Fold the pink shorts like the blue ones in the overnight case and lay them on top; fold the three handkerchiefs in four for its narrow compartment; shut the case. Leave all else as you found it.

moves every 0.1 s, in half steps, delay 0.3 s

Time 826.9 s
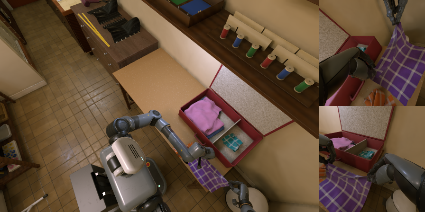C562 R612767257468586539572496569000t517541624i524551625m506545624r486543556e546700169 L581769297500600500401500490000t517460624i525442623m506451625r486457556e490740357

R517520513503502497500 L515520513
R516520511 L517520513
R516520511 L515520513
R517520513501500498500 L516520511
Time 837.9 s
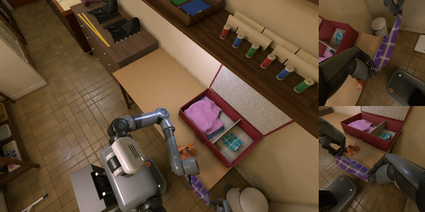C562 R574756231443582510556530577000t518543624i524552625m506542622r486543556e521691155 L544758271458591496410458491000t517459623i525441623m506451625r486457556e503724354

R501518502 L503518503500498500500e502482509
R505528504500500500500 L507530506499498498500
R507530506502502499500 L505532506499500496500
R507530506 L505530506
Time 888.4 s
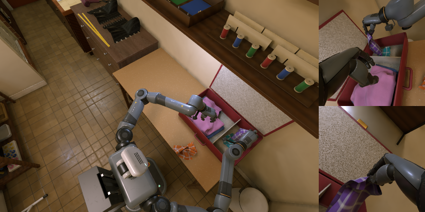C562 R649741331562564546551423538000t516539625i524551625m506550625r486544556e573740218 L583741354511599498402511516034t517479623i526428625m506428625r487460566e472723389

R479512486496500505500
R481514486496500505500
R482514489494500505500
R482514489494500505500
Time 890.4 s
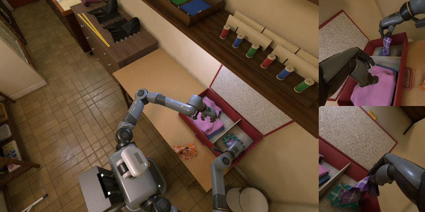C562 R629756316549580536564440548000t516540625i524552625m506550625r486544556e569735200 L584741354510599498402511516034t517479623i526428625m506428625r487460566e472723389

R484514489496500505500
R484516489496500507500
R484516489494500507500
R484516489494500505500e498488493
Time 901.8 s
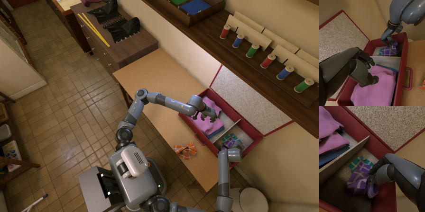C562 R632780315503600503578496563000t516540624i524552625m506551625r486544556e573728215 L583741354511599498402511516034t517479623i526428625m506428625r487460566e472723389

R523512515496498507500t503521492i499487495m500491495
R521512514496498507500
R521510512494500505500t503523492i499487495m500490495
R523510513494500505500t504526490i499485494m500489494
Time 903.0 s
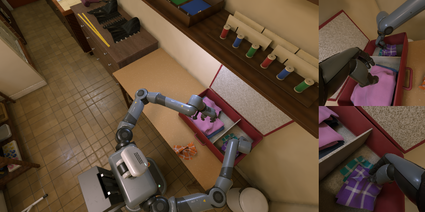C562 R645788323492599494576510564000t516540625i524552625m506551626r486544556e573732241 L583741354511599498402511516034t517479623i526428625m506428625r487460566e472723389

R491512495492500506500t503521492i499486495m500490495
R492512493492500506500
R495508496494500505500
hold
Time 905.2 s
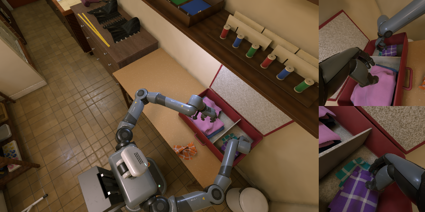C562 R648791325495600497576506564030t517523623i526570625m506570625r487540567e572735244 L584741354511599498402511516034t517479623i526428625m506428625r487460566e472723389

R510498509510500488500e503498484
R512498510510502486500
R511498512510502486500
R511498512510500486500
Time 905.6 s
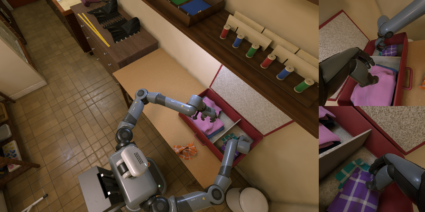C562 R649791327499600499576502565030t517523623i526570625m506570625r487540567e572734243 L583741354510599498402511516034t517479623i526428625m506428625r487460566e472723389

R511498512510500486500
R509494511510500486500
R509488513512500487500
R509488513512500489500
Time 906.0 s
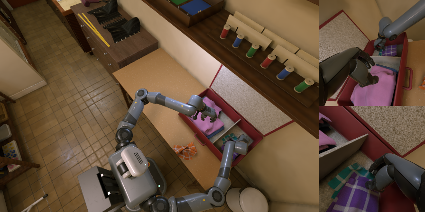C562 R652790329509599507576489564030t517523623i526570625m506570625r487540567e573736240 L584741354511599498402511516034t517479623i526428625m506428625r487460566e472723389

R507488510510500488500
R503482505
R498476499
R494474498
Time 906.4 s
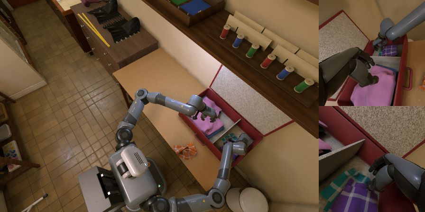C562 R654788332518597515575477562030t517523623i526570625m506570625r487540567e573738239 L583741354511599498402511516034t517479623i526428625m506428625r487460566e472723389

R493474496
R494474498
R494474498e501484490
R495474496e503480490
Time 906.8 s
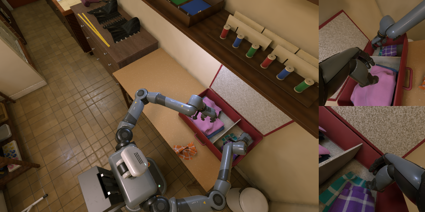C562 R653783333520597516574474562030t517523623i526570625m506570625r487540567e573737237 L583741354511599498402511516034t517479623i526428625m506428625r487460566e472723389

R495476496 Le496494501
R496486499
hold
R500500500
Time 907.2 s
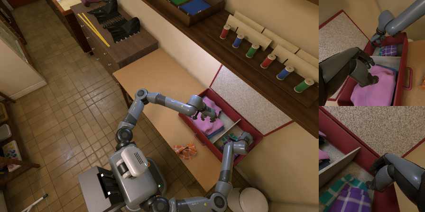C562 R652777332520597516574474562030t517523623i526570625m506570625r487540567e574733235 L583741354510599498402511516034t517479623i526428625m506428625r487460566e472724389

hold
hold
R500496500
R500490500e501494498 Le499496502
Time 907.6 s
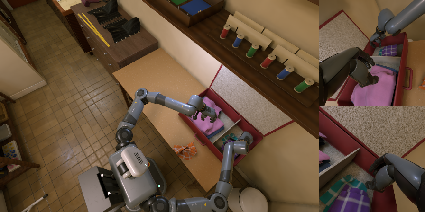C562 R652776332520597516574474562030t517523623i526570625m506570625r487540567e574732234 L584741354510599498402511516034t517479623i526428625m506428625r487460566e472722389

R500486500e501488498 L500502500e499490502
R498482499e501480498 Le497490503
R498476499e501476498 Le497488503
R500470500e499470498 L498500499e497482503
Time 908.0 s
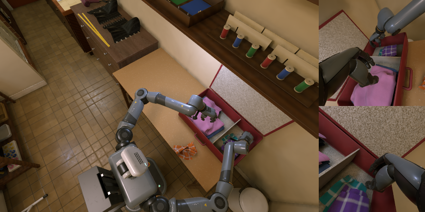C562 R652775332520597516574474562030t517523623i526570625m506570625r487540567e574731234 L584741354510599498402511516034t517479623i526428625m506428625r487460566e472722389

R500468500e500468500 Le497480503
R500464500e500464500 Le497480503
R500464500e498462499 L498502499e497478503
R500460500e500458500 L498502499e495474503
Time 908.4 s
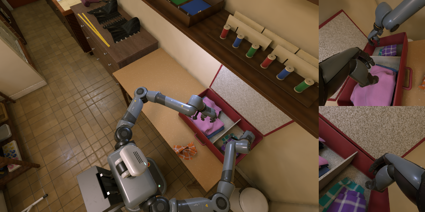C562 R652769332520597516574474562030t517523623i526570625m506570625r487540567e574726234 L584741354510599498402511516034t517479623i526428625m506428625r487460566e471719389

R498458499e501460498 Le497476503
R500456500e499464498 L498500499e498482501
R500464500e498472499 Le499486502
R500466500e498470499 Le499482502
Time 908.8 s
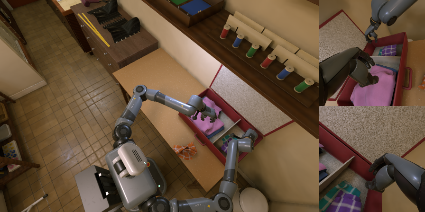C562 R652760332520597516574474562030t517523623i526570625m506570625r487540567e574717234 L584742354510599498402511516034t517479623i526428625m506428625r487460566e470714390

R500466500e500464500 Le498482499
R500464500e500462500 L498500499e496482499
R498466499e501462498 Le498476499
R498468499e501466498 Le498478499
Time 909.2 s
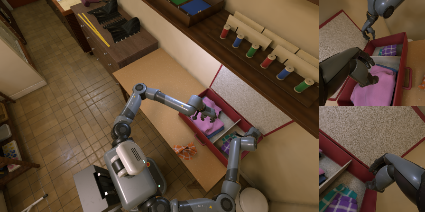C562 R652752332520597516574474562030t517523623i526570625m506570625r487540567e574710234 L584741354511599498402511516034t517479623i526428625m506428625r487460566e469710390

R500472500e500470500 L498500499e498480499
R500476500e500474500 Le498482499
R500482500e500480500 Le501488498
R500486500e501486502
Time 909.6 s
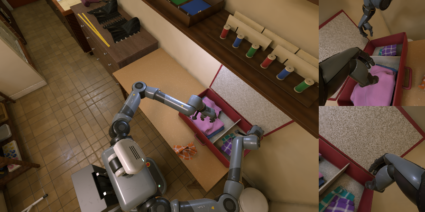C562 R652745332520597516574474562030t517523623i526570625m506570625r487540567e574702234 L583741354511599498402511516034t517479623i526428625m506428625r487460566e469705390

Re500490500
R500498500
hold
hold
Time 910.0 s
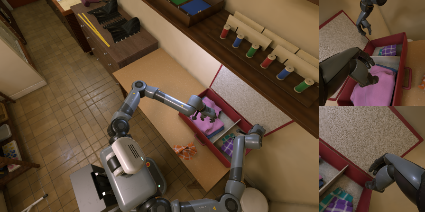C562 R652741332520597516574474562030t517523623i526570625m506570625r487540567e574697234 L583741354511599498402511516034t517479623i526428625m506428625r487460566e468703390

hold
R472502483500488500500t500497500i500503500m500503500 L479502494501502502500t500501500i500499500m500499500
R445506467498476501500 L458508488501504502500
R435506458497472503500 L448510485499504502500
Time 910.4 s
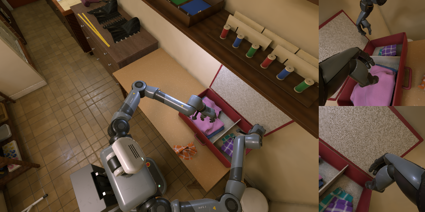C562 R652741332520597516574474562030t517523623i526570625m506570625r487540567e574697234 L584741354511599498402511516034t517479623i526428625m506428625r487460566e468703390

R433506460497470503500 L448508485499504502500
R432508461497470503500 L450508485501506502500
R436510463494472505500 L452510486501506504500
R436510463494472505500e488478449 L451512488499504504500
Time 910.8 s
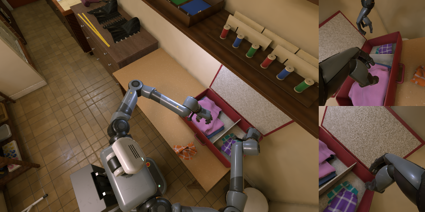C562 R641742325516597518563476574036t517521623i526573625m506573625r487540567e574696222 L575743352509600498402510518036t517480623i526427625m506427625r487460566e463703391

R434510462496470505500e485476450 L452510486499504502500
R433510460496470505500e484476454 L450510485499506502500
R434510462494470505500e483482458 L450510485
R436516469495470503500 L456518485501506502500
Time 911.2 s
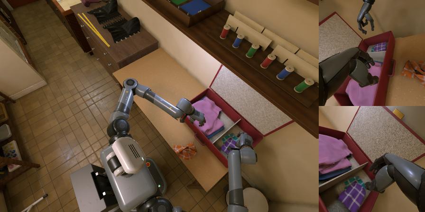C562 R626745317511598518546479586036t517520623i526573625m506573625r487540567e572693209 L564746349508600499403508522036t517480623i526427625m506427625r487460566e454701393

R436526475495468503500 L461526482501508504500
R440530478493468502500 L464528481499508504500
R438530478493468502500 L464528481499508502500
R438530478493468502500 L462528481501506502500e482496499
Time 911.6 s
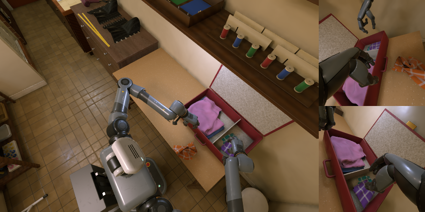C562 R612748310505598517526482595036t517520623i526573625m506573625r487540567e568689199 L554749346506600499404506526036t517480623i526427625m506427625r487460566e446700394

R436528477494466500500 L460530480501506502500
R438530478494468500500 L462528481499508502500
R440532478493468502500 L464530481499508502500
R439528480493468502500 L464528481499508502500
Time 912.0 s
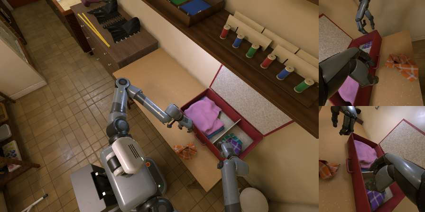C562 R598754305501599513502487599036t517520623i526573625m506573625r487540567e566689195 L546755342505600499405505531036t517480623i526427625m506427625r487460566e441700394

R439530480494468500500 L464530481501508502500
R444536486494468500500 L470532483501506502500
R450542492494470500500 L480534482499506502500
R454544495494470498500 L484538483499506504500
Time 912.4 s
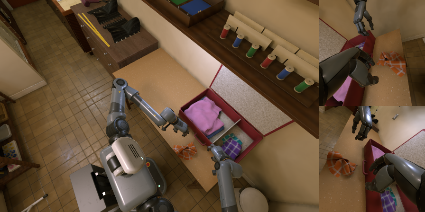C562 R585761300499600508478492597036t517520623i526573625m506573625r487540567e565691193 L538762338503600499407503537036t517480623i526427625m506427625r487460566e437701393

R454546495494470498500e510514517 L484540485501506504500
R454544495494470498500 L484536483501506502500
R457538496495472496500 L484534483501506502500
R474524497497484497500 L490520491
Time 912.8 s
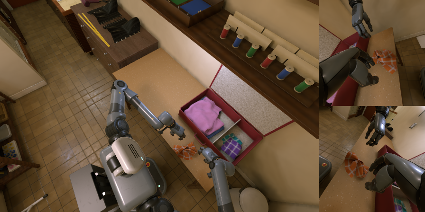C562 R573770298498600503455496589036t517520623i526573625m506573625r487540567e566695194 L533770334501600499409501541036t517480623i526427625m506427625r487460566e435705393

R490508499500494500500
hold
hold
L505508491496506493500
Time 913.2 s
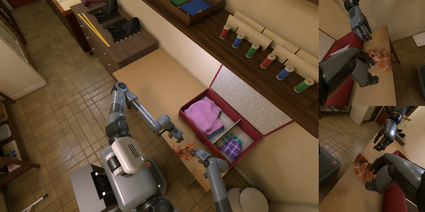C562 R566777297500600500441500581036t517520623i526573625m506573625r487540567e568698198 L531776331500600500410500544036t517480623i526427625m506427625r487460566e435709392

L509518482492510485500
L510522480489510482500
L510522480489510482500
L510524480489512482500
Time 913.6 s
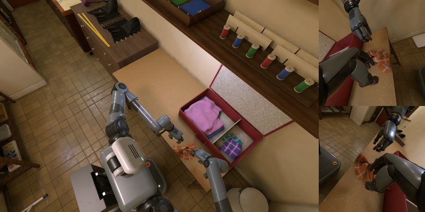C562 R566777297499600501441499581036t517520623i526573625m506573625r487540567e568698198 L532777330503600498412504547036t517480623i526427625m506427625r487460566e435710392

L512522479489512482500
L512522479489510480500
L509524482490510483500
R500500500 L506530487493506490500
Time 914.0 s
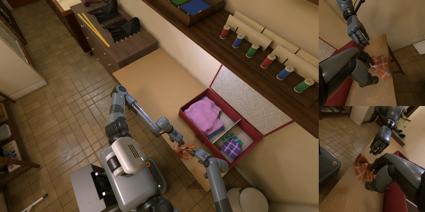C562 R566777297499600501441499581036t517520623i526573625m506573625r487540567e568698198 L535782325516598489417519553036t517480623i526427625m506427625r487460566e433716390

L505534491
L502536492
L502534494
L501522496
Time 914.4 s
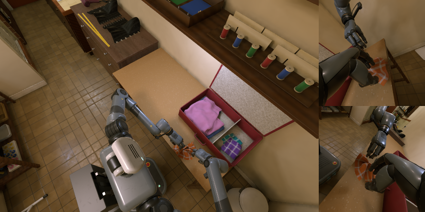C562 R566777297500600501441499581036t517520623i526573625m506573625r487540567e568698198 L537788321525595482423531556036t517480623i526427625m506427625r487460566e433723388

L501506498
hold
hold
hold
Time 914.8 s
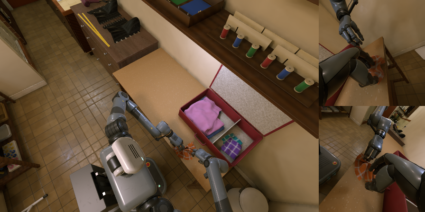C562 R566777297499600501441499581036t517520623i526573625m506573625r487540567e568698198 L538794320525595482423531556036t517480623i526427625m506427625r487460566e433728386

L500502500
L500504500
L498504499
L498504499
hold
L499502504
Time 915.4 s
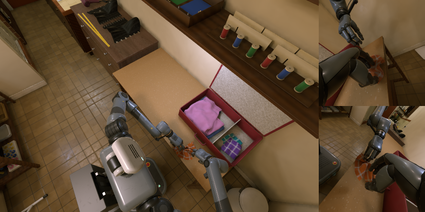C562 R566777297499600501441499581036t517520623i526573625m506573625r487540567e568698198 L538795320525595482423531556036t517480623i526427625m506427625r487460566e433728386

L495504509
L494504513
L493504517
L491506516
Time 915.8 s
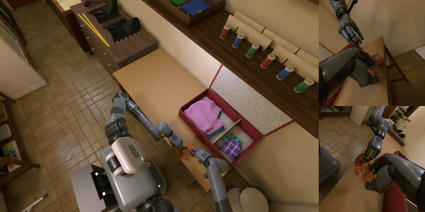C562 R566777297499600501441499581036t517520623i526573625m506573625r487540567e568698198 L537795321525595482423531556036t517479623i526427625m506427625r487460566e433729386

L492504514t499503501
L491504516
L491504516t498505501
L491504516t498507501
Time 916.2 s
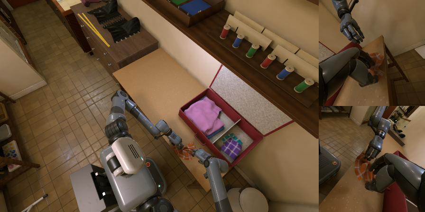C562 R566777297499600501441499581036t517520623i526573625m506573625r487540567e568698198 L536796324525595482423531556032t518476623i526427625m506427625r487460566e432726387

L493504517t498508501
L493504517t498509501
L493504517t498509501
L492504514t498509501
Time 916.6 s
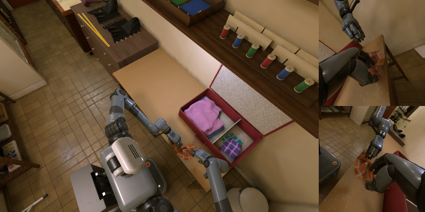C562 R566777297499600501441499581036t517520623i526573625m506573625r487540567e568698198 L534796327525595482423531556032t517476623i526427625m506427625r487460566e431723388

Lt498509501
hold
L499506502t498509500
hold
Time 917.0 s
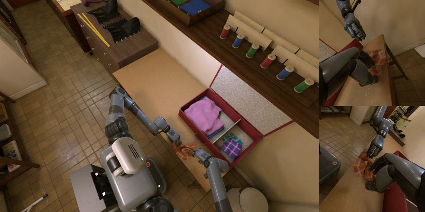C562 R566777297499600501441499581036t517520623i526573625m506573625r487540567e568698198 L533795330525595482423531556034t517477624i526427625m506427625r487460566e430720389

R495506503503500503500 Lt499509500
R485516508510498507500
R478522512514496510500 Lt499509501
R478526512515494513500
R478526512517494513500 Lt499509501
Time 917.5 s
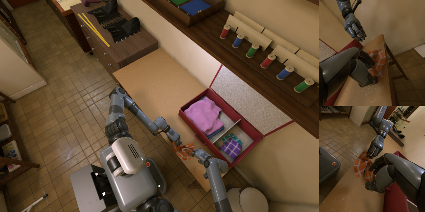C562 R565778297498600503441497581036t517520623i526573625m506573625r487540567e568699198 L533795330525595482423531556035t517479623i526427625m506427625r487460566e430719389

R476526512517494513500
R476526512515494513500
R478526512515496513500
R480526511512496510500
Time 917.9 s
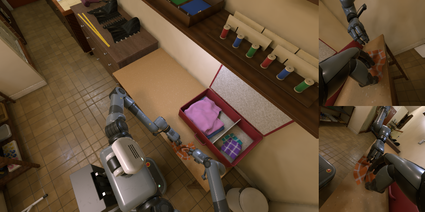C562 R560784300488598514439481577036t517520623i526573625m506573625r487540567e567705197 L533795329525595482423531556036t517479623i526427625m506427625r487460566e430719389

R488526507
R492526506
R494526507e501510511
R494526505e501510511
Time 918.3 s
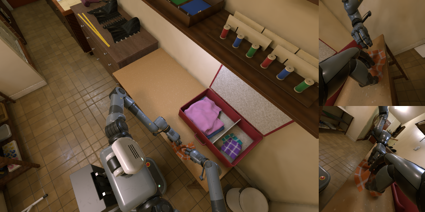C562 R555789303480595523438470572036t517520623i526573625m506573625r487540567e566714198 L533795329525595482423531556036t517480623i526427625m506427625r487460566e430719389

R494526505e500512508
R495520503
R499510502
hold
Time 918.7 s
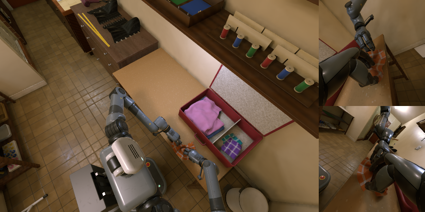C562 R554795304480595523438470572036t517520623i526573625m506573625r487540567e566717200 L533795330525595482423531556036t517480623i526427625m506427625r487460566e430719389

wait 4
R500502500
hold
hold
R499502502
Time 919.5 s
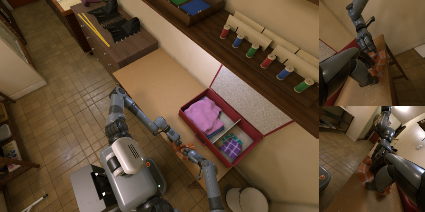C562 R553797304480595523438470572036t517520623i526573625m506573625r487540567e566718201 L533795330525595482423531556036t517480623i526427625m506427625r487460566e430719389

R502502499
R506502493
R510504488
R512502487
R512502487
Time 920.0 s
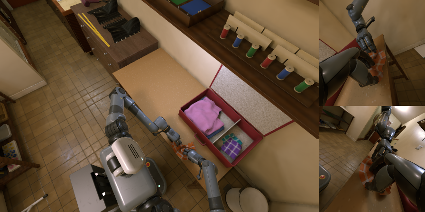C562 R554798304480595523438470572036t517521623i526573625m506573625r487540567e565718201 L533795330525595482423531556036t517480623i526427625m506427625r487460566e430719389

R510502488 Lt500508501
R510502488t499497501
R512502489
R512502489t499496501
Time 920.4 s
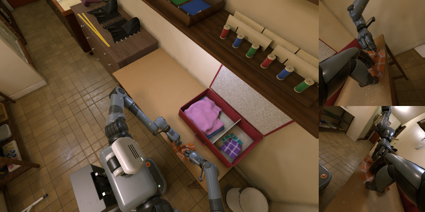C562 R556798301480595523438470572034t517522623i526573625m506573625r487540567e565718199 L533795330525595482423531556036t517480623i526427625m506427625r487460566e430719389

R512502487
R509502490t499495500
R506502495 Lt499508501
Rt500494500
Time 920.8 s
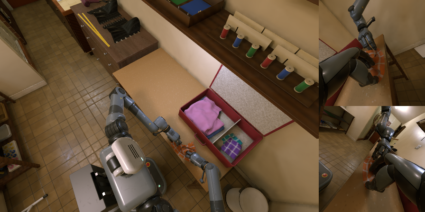C562 R558798298480595523438470572034t517523624i526573625m506573625r487540567e564718198 L533795330525595482423531556036t517480624i526427625m506427625r487460566e430719389

hold
hold
R499504502496502499500t500495501 L499508502503500505500
R499506504490504493500 L502510501507498510500
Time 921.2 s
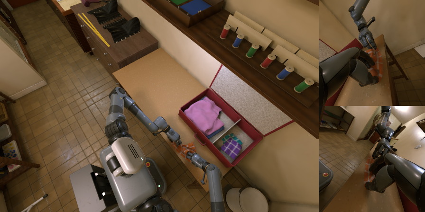C562 R559798297480595523438470572035t516521623i526573625m506573625r487540567e564718197 L533795330525595482423531556036t517479624i526427625m506427625r487460566e430719389

R499508504486506490500 L502512501510498515500
R499508504485506487500 L502512501511498518500t499508500
R499508504483506487500t500494501 L502510501513498518500
R499508504483508487500 L502510501513498518500
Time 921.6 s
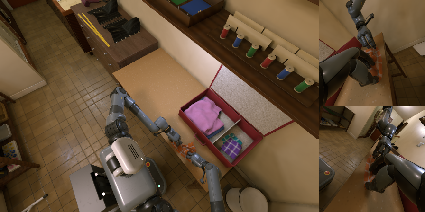C562 R559798297484597518438476575035t517521623i526573625m506573625r487540567e565716198 L533796329520597485421525557036t517479624i526427625m506427625r487460566e432719389

R499508504483508487500 L502510501511498518500
R499506502485508487500 L502510501511498518500
R499506502488506490500 L502508501509498513500
Rt500495500 L500506500505498506500t500505500
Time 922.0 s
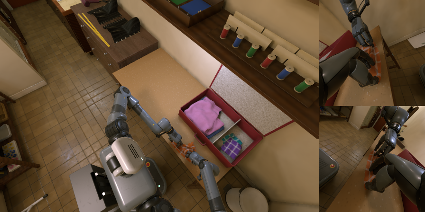C562 R559799298494600507441491580036t517521624i526573625m506573625r487540567e567712200 L534797329507600495418509557038t517481624i526427625m506427625r487460566e438719390

R500502500498500499500 Lt500503500
R500504500t500497500 L499508502t501495500i500502500m500501500
L499508502t501486498i500506499m500504499r500500498
R500504500t499500500 Lt501479496i499509498m500508498r500500497
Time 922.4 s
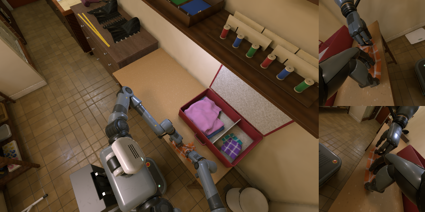C562 R559800298500600500443500582039t517518624i526573625m506573625r487540567e568709203 L534797329501600500417501556043t516486624i526427625m506427624r487460566e443719390

Rt500501500 Lt501481496i499509498m500508498
R500506500 L498508501t501492499m500504499r500500497
Rt500502500m500501500 L498508501t500501501i500503500m500501501r500500497
Ri500499500 Lt500505502r500500497
